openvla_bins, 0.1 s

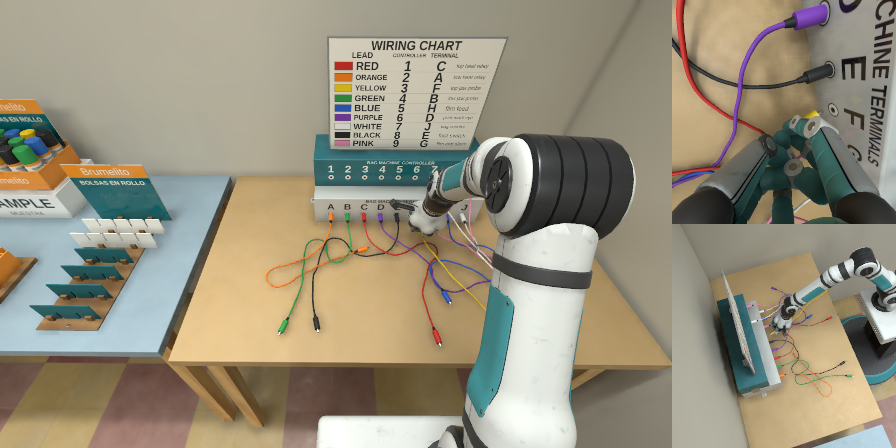R 249 20 937, -1 42 91, 94 -31 16, 16, tips 0 24 105, 11 -4 146, 8 11 146, 4 -10 126, 23 9 80. Base. Head 0 45. Camera 1557, 0 -71 -71

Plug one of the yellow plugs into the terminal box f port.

128 127 128 128 128 128 37 128 128 128 128 128 128 128 128 128 128 128 128 128 128 128 128 128 128 128 128
